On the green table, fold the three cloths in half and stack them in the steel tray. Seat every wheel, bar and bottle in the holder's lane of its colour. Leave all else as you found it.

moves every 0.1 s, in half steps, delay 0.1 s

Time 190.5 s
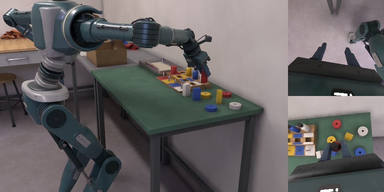C520 R569597597549582531554500416029e503539518 L376651711509600502526499403060e317545708

R476490585
R476492585500502502500
R476490585
R476490585
R476488585e529486569
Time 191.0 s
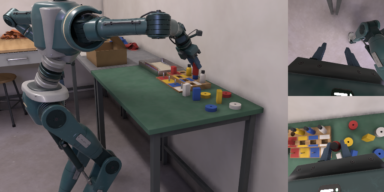C520 R562594622549582530553500415029e514535534 L376651711509600502526499403060e317545708

R476490585502502500500e526484574
R480492586e523484582
R486494587
R492496588
R494498586500502500500
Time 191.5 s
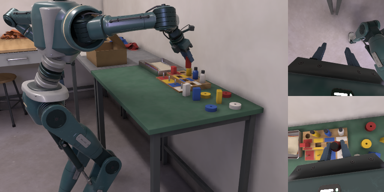C520 R557592645549582530552500414029e520531555 L376651711509600502526499403060e317544708

R496498586
R496498586
R498500587
R498500589500502500500
R496498588e483504593
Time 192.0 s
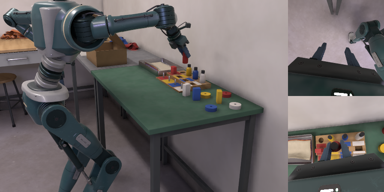C520 R557592669549582529550500414029e521532579 L376651711509600502526499403060e317544708

R496498586502502498500e478502588
R498500585502502498500
R499516579
R501536567
R504562541
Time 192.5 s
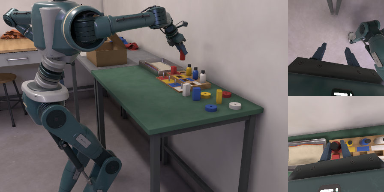C520 R556594692550582528549500413029e514536603 L376651711509600502526499403060e317545708

R506576517
R506570503
R504550501
R502526500
hold
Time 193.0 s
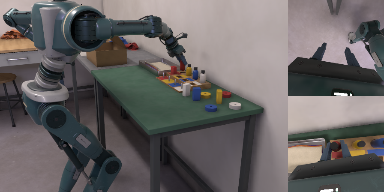C520 R558610696550582528549500413029e510546611 L376651711509600502526499403060e317545708

hold
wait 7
R502500498
R504502499
R502506498
R500506500
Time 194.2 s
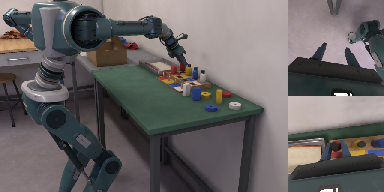C520 R558611696550582528549500413029e510547611 L376651711509600502526499403060e317545708

R500506500
R500508500
R500508500
R500506500
hold
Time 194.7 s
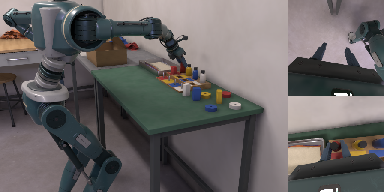C520 R558613695550582528549500413029e510548611 L376651711509600502526499403060e317545708

hold
hold
R498506500
R498514500
R500516500
R502512500
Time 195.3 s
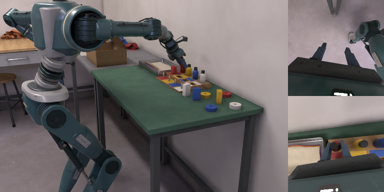C520 R558615695550582528549500413029e509549612 L376651711509600502526499403060e317545708

R500510500
R500510500
hold
R500504500
hold
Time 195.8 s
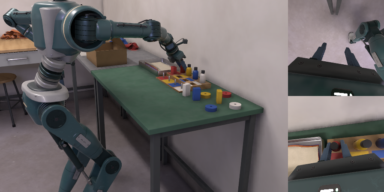C520 R558617696550582528549500413029e509551612 L376651711509600502526499403060e317545708

hold
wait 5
R500502500500502502517
R500500500
R500498500500500500500
hold
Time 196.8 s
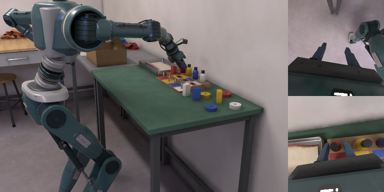C520 R558617696550582528548500412046e509551613 L376651711509600502526499403060e317545708

hold
hold
R494482497
R489462494
R483440490
R478430481500502500500
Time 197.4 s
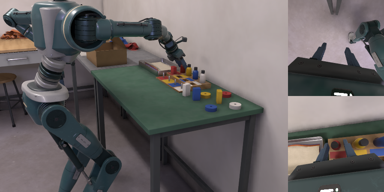C520 R557613695550582528549500413046e510548611 L376651711509600502526499403060e317545708

R482444467500512502500
R490468454499522504500
R498488445499530506500
R501498437501534504503
R501506436501534504500
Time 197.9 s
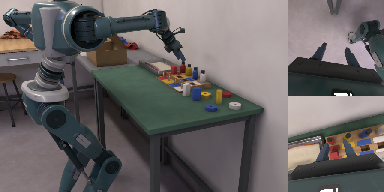C520 R553601687552583522539501408046e515539602 L376651711509600501526499403060e317545708

R501506437499532504500e510488471
R501504437499532506500e510490475
R501504436499532506500e510494471
R501506436499532504500e508492469
R499504435501532504500e509492467
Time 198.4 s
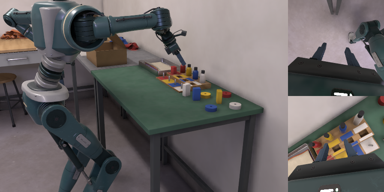C520 R553602668553585505505503400049e518536594 L376651711509600502526499403060e317544708

R499504435501534504503e509498467
R499504435499534506500
R499506433499534506500
R499506433499534504500
R499504435499532504500
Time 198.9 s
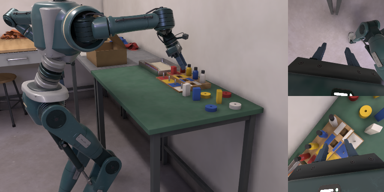C520 R553604650548587490474503403052e521536584 L376651711509600501526499403060e317545708

R499504437501532504500
R499504437501532504503
R497504435499534506500
R497504435499534506500
R497504437501534504500
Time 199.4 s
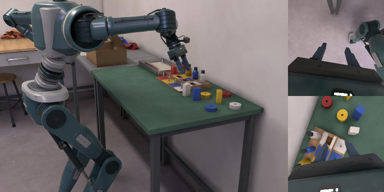C520 R553605632540589477446502416055e522536574 L376651711509600502526499403060e317545708

R497504437501532504500
R496504441499530504500
R499502451499526504500
R499502465499520504500
R499502482500510502500
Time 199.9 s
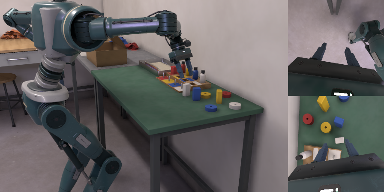C520 R552606616528590468424501435055e522537564 L376651711509600502526499403060e317545708

hold
R500500500
hold
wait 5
R503516496500500500496
R503532492e500508498
